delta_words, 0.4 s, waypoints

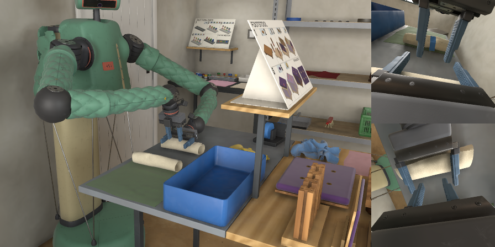R -38 511 1505, 13 97 22, 87 0 -49, 45. L -42 539 1504, -49 16 -85, -87 0 50, 110. Base. Camera 1385, 1 28 96, 100 -2 0

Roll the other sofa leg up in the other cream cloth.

R right 0 tipaway 0 L left 2 down 2 near 4 tipaway 0 close 1 B500500500
